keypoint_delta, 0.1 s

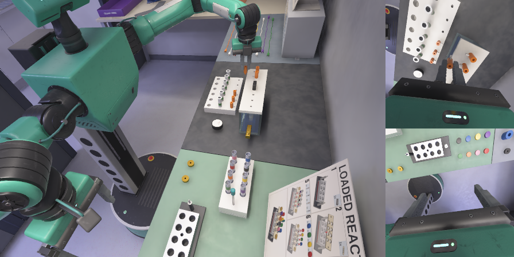R -268 427 149, 0 100 0, -28 0 -96, 110. L 147 553 830, 0 100 0, 100 0 -5, 14. Base. Camera 748, -11 74 67, 99 15 0

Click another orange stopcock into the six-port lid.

R500500500500500500500500500 L504498492488499505517500492 B500500500
